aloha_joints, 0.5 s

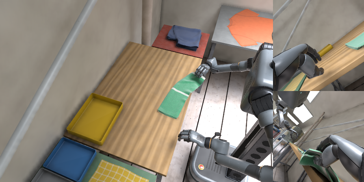R joints -5 38 -12 58 -36 93 53, 402 -289 48, 26 84 -48, 14 46 88, 16, tips 17 30 123, 25 63 125, 6 62 125, -14 62 121. L joints -50 57 -15 120 -99 -34 141, 352 296 82, 65 3 -76, -76 -3 -65, 25, tips 17 -26 123, 25 -68 124, 6 -68 124, -14 -67 121. Torso joints 711. Base. Camera 326 991 1234, 29 -59 -75, -90 -43 0
[-0.879, 0.989, -0.254, 2.092, -1.724, -0.595, 2.463, 0.26, 0.017, -0.026, 0.123, 0.025, -0.068, 0.124, 0.006, -0.068, 0.124, -0.014, -0.067, 0.121, -0.088, 0.659, -0.205, 1.007, -0.624, 1.630, 0.931, 0.16, 0.017, 0.030, 0.123, 0.025, 0.063, 0.125, 0.006, 0.062, 0.125, -0.014, 0.062, 0.121, 0.711, 0.000, 0.000, 0.000]

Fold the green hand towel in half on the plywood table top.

[-0.879, 0.988, -0.254, 2.092, -1.724, -0.595, 2.463, 0.26, 0.017, -0.026, 0.123, 0.026, -0.068, 0.124, 0.006, -0.068, 0.124, -0.014, -0.067, 0.121, -0.091, 0.669, -0.207, 1.015, -0.637, 1.612, 0.935, 0.00, 0.017, 0.038, 0.124, 0.023, 0.053, 0.125, 0.006, 0.052, 0.125, -0.014, 0.053, 0.121, 0.711, 0.000, 0.000, 0.000]
